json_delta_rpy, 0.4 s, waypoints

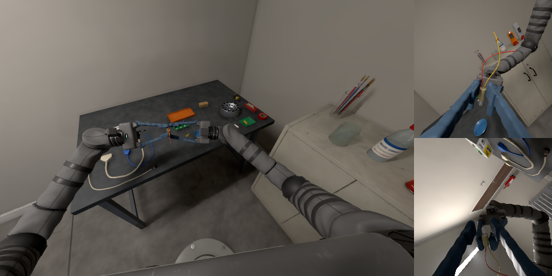R 542 83 213, 5 99 15, -72 14 -68, 31. L 511 99 247, 11 -99 0, -70 -7 -71, 12. Camera 99 -10 626, 68 -9 -73, -12 -99 0

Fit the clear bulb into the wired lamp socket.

{"right": {"position": {"x": -2.3, "y": -82.1, "z": 0.3}, "rotation": {"roll": -13.3, "pitch": 0.4, "yaw": -0.2}}, "left": {"position": {"x": 36.9, "y": -36.9, "z": -31.7}, "rotation": {"roll": 13.0, "pitch": 7.0, "yaw": 6.9}, "grip": 0.00}}
